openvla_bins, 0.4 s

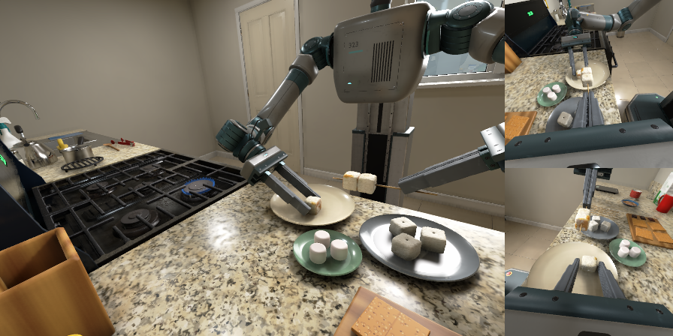R 132 82 530, 71 64 -28, -60 36 -72, 46. L 287 31 418, -59 41 70, 60 -36 72, 2. Camera 308, -11 -93 -36

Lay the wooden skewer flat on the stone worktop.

125 113 124 128 128 128 91 128 128 128 128 128 128 0
